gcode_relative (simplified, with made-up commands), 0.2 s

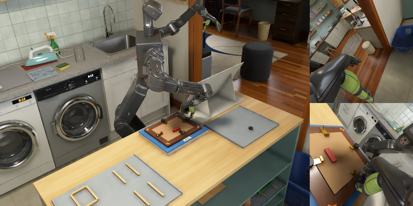R 208 -435 63, -1 0 -100, -86 50 1, 9, tips 14 29 124, 16 64 125, 6 44 73, -10 40 65, -22 39 59. L 508 338 331, 0 0 -100, -100 0 0, 96, tips 15 12 123, 21 -106 124, 4 -106 125, -13 -107 122, -28 -104 102. Base. Camera -5 -1944 1061, 2 86 -50, 100 -5 -6

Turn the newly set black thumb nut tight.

T1 G91 G1 X-0.3 Y-0.1 Z-0.9 A0.0 B-0.4 C-14.7 S0.0
T1 M100 (thumb) 1.1 5.6 -2.3
T1 M100 (index) 0.2 -5.9 -2.9
T1 M100 (ring) 0.0 -1.0 -1.0
T1 M100 (little) 0.9 0.3 -1.5
